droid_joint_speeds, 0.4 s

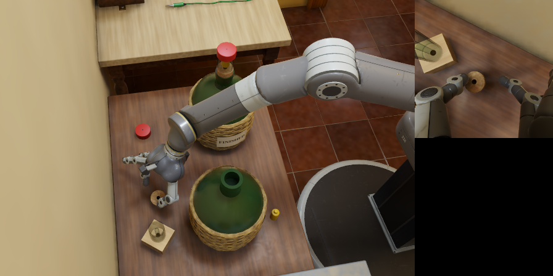R joints 15 67 -4 71 40 33 4, 810 -140 49, 42 19 -89, 37 -93 -2, 62, tips 0 -44 176, 30 125 156, 0 41 178, -30 125 156. Torso joints 700. Base. Camera 793 376 1210, -13 -49 -86, -97 22 2

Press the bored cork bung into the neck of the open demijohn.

[0.00, -0.05, -0.01, 0.03, -0.01, 0.01, 0.01, 0.64, 0.000, 0.003, -0.001, 0.000, 0.000, 0.000, 0.000, 0.000, 0.000, 0.000, 0.000, 0.000, 0.000, 0.000, 0.000, -0.002]
